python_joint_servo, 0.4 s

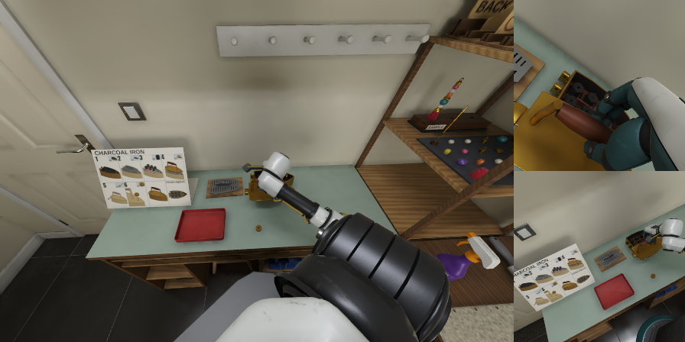R joints -7 39 118 10 -82 54, 404 -426 181, 2 0 -100, 79 -62 1, 17, tips 15 31 124, 24 63 125, 7 62 126, -10 42 56, -22 41 51. Torso joints 458. Base. Camera 51 -60 761, 53 -46 -72, -66 -75 0
arm.servo_j([-0.115, 0.675, 2.055, 0.169, -1.433, 0.939])
arm.gripper.move(0.017)
arm.move_thumb(0.015, 0.031, 0.124)
arm.move_index(0.024, 0.063, 0.125)
arm.move_middle(0.007, 0.062, 0.126)
arm.move_ring(-0.010, 0.042, 0.056)
arm.move_little(-0.022, 0.041, 0.051)
torso.move(0.458)
base.move(0.000, 0.000, 0.000)

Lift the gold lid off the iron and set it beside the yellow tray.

arm.servo_j([-0.195, 0.480, 1.981, -0.003, -1.300, 0.881])
arm.gripper.move(0.001)
arm.move_thumb(0.018, 0.060, 0.112)
arm.move_index(0.021, 0.049, 0.120)
arm.move_middle(0.005, 0.047, 0.118)
arm.move_ring(-0.011, 0.042, 0.057)
arm.move_little(-0.021, 0.041, 0.051)
